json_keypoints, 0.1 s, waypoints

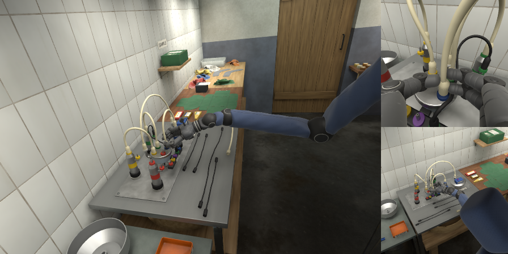R 951 -656 140, 95 -4 -32, -3 -100 1, 9, tips 0 -18 159, 15 10 158, -15 16 160. Base. Camera 883 288 701, -8 -88 -47, -98 15 -12
{"arm": {"points": [837.5, -652.1, 178.1, 951.6, -642.1, 139.6, 950.7, -670.8, 140.0], "thumb": [0.0, -18.1, 158.9], "index": [15.2, 9.6, 158.5], "middle": [-15.2, 16.5, 160.2]}, "base": [0.0, 0.0, 0.000]}

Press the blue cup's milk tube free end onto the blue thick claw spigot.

{"arm": {"points": [837.0, -652.9, 160.8, 950.9, -647.2, 122.1, 950.2, -667.2, 122.4], "thumb": [0.0, 1.2, 147.1], "index": [15.2, -2.0, 152.1], "middle": [-15.2, -1.0, 151.4]}, "base": [-0.9, -0.1, 0.001]}
